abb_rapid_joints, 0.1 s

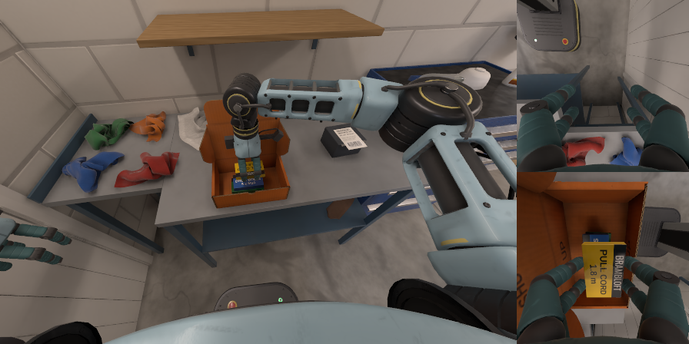R joints 99 18 -96 92 -81 87 70, 452 -12 118, -1 -1 -100, -100 -5 1, 49, tips 19 -31 131, 19 34 131, -19 34 131, -19 -31 131. L joints 110 119 -95 134 -88 106 108, 260 439 136, 0 0 -100, -3 100 0, 74, tips 19 45 131, 19 -45 131, -19 -44 131, -19 45 131. Torso joints 642. Base. Head -6 52. Camera 127 -6 515, 61 -7 -79, -10 -99 0
T_ROB_R: MoveAbsJ [99.3,18.1,-95.7,91.7,-80.9,87.4,69.8], vmax, fine, tool0;
T_ROB_R: g_MoveTo 49.0;
T_ROB_R: Set_thumb [18.5,-30.9,130.7];
T_ROB_R: Set_index [18.6,34.3,130.9];
T_ROB_R: Set_middle [-18.6,33.9,131.0];
T_ROB_R: Set_ring [-18.6,-31.3,131.0];
T_ROB_L: MoveAbsJ [110.4,118.9,-94.5,134.3,-87.9,106.5,107.7], vmax, fine, tool0;
T_ROB_L: g_MoveTo 73.9;
T_ROB_L: Set_thumb [18.6,45.1,130.7];
T_ROB_L: Set_index [18.6,-44.9,131.3];
T_ROB_L: Set_middle [-18.6,-44.2,131.2];
T_ROB_L: Set_ring [-18.6,44.7,131.1];
Set_torso [641.6];
Set_base [0.0,0.0,0.0];
Set_head [-6.0,52.0];

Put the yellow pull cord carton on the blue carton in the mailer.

T_ROB_R: MoveAbsJ [96.0,15.5,-97.9,87.2,-83.9,84.0,68.0], vmax, fine, tool0;
T_ROB_R: g_MoveTo 34.1;
T_ROB_R: Set_thumb [18.5,-21.3,128.9];
T_ROB_R: Set_index [18.6,18.5,128.0];
T_ROB_R: Set_middle [-18.6,17.8,128.3];
T_ROB_R: Set_ring [-18.6,-16.6,127.6];
T_ROB_L: MoveAbsJ [110.5,118.9,-94.5,134.3,-87.8,106.5,107.6], vmax, fine, tool0;
T_ROB_L: g_MoveTo 73.3;
T_ROB_L: Set_index [18.6,-45.0,131.3];
T_ROB_L: Set_middle [-18.6,-44.4,131.2];
Set_base [0.1,-0.1,0.0];
